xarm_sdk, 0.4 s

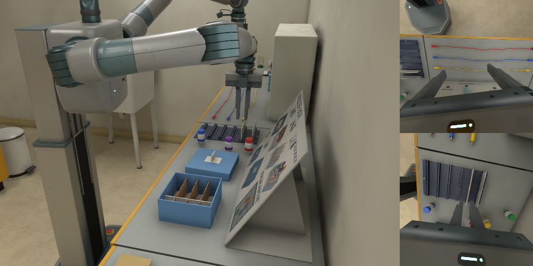R 579 39 102, -1 -1 -100, 99 -14 0, 18. L 561 449 242, 0 0 -100, 0 100 0, 128. Base. Camera 520 -1123 539, -8 91 -40, 100 8 -1
right.set_servo_cartesian([579.4, 39.1, 101.5, -179.8, 0.7, 81.9])
right.set_gripper_position(122)
left.set_servo_cartesian([560.5, 448.9, 241.8, -179.9, -0.1, -179.9])
left.set_gripper_position(850)
base.move(0.0, 0.0, 0.0)

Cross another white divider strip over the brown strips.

right.set_servo_cartesian([587.6, 63.9, 84.2, -180.3, 0.3, 80.0])
left.set_servo_cartesian([560.5, 448.1, 242.0, -180.0, -0.1, -180.0])
base.move(0.0, -0.1, 0.0)
